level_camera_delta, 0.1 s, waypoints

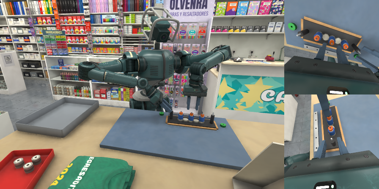R 156 363 747, 74 65 -15, -19 -1 -98, 36. L 275 341 721, 1 100 0, -99 1 13, 34. Base. Camera 454, 0 35 94, 100 -1 0

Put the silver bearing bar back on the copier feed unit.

R480480540499455536500 L505495530500437500500 B500500500
